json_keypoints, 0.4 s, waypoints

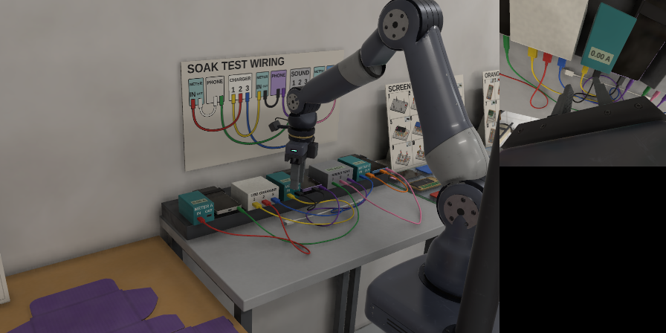R 528 54 110, 4 1 -100, 58 -82 1, 40. Base. Camera -379 798 591, 78 -51 -35, -54 -84 1
{"arm": {"points": [523.2, 53.1, 229.8, 510.2, 78.8, 109.5, 544.8, 29.7, 110.2]}, "base": [0.0, 0.0, 0.000]}

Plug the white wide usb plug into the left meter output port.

{"arm": {"points": [515.2, 77.9, 225.4, 489.2, 89.8, 105.1, 545.2, 68.1, 105.8]}, "base": [0.2, 0.0, 0.000]}
